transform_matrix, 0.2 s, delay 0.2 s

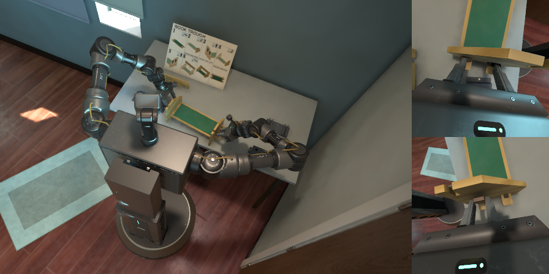R 405 -243 98, 11 60 -79, 98 -18 0, 22. L 503 87 80, -9 -48 -88, -98 18 0, 60. Base. Camera -431 -278 1569, 47 6 -88, 32 -94 10
right matrix: 0.147 0.983 0.111 0.405 0.775 -0.184 0.605 -0.243 0.615 -0.002 -0.789 0.098; gripper: 0.022
left matrix: -0.163 -0.983 -0.087 0.503 -0.860 0.185 -0.476 0.087 0.484 -0.003 -0.875 0.080; gripper: 0.060
base: 0.000 0.000 0.000

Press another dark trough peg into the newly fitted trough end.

right matrix: 0.147 0.983 0.111 0.407 0.775 -0.184 0.604 -0.238 0.615 -0.003 -0.789 0.093; gripper: 0.000
left matrix: -0.164 -0.983 -0.086 0.502 -0.862 0.185 -0.472 0.088 0.480 -0.003 -0.878 0.078
